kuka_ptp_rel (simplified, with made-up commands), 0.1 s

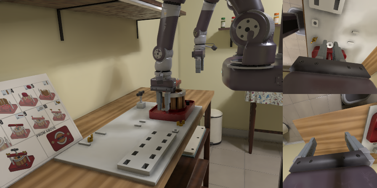R joints 43 23 21 108 0 28 -43, 322 -433 1029, 0 0 -100, 0 100 0, 94. L joints -14 22 42 102 0 13 -76, 372 112 947, 2 0 -100, 100 0 2, 22. Torso joints 815. Base. Camera 80 936 1222, 42 -88 -24, -91 -42 -5

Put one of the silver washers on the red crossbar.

L: PTP_REL {A1 -1.52, A2 -2.37, A3 -1.88, A4 0.79, A5 -0.11, A6 3.45, A7 1.64}
L: GRIP(0.0)
